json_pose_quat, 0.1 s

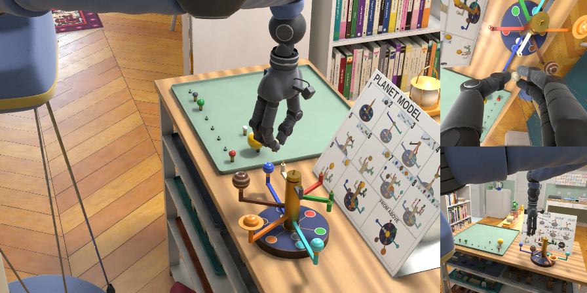R 644 -318 190, -6 -2 -100, -86 -51 7, 9, tips 0 -16 177, 15 15 178, -15 17 178. Base. Camera 273 -1669 1047, 15 83 -53, 98 -18 -1
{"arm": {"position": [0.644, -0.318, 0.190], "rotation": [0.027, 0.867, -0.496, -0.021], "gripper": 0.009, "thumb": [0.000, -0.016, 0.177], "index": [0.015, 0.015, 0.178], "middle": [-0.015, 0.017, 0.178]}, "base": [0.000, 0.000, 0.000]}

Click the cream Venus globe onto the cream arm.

{"arm": {"position": [0.652, -0.351, 0.202], "rotation": [0.035, 0.867, -0.496, -0.023], "gripper": 0.000, "thumb": [0.000, -0.007, 0.173], "index": [0.015, 0.008, 0.175], "middle": [-0.015, 0.009, 0.176]}}
